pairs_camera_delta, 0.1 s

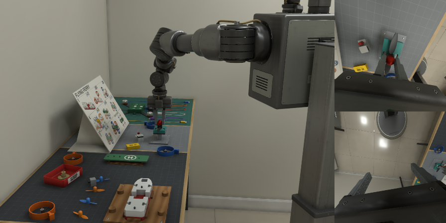R 487 -276 1474, 0 96 28, -96 7 -26, 110. L -36 48 1716, 0 96 28, 100 2 -8, 23. Camera 619, 0 -96 -28

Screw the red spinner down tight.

R: position x=+1 y=+0 z=+0 | L: position x=+1 y=+0 z=+1 rotation rx=-0.1 ry=+28.3 rz=+8.2 grip=-12
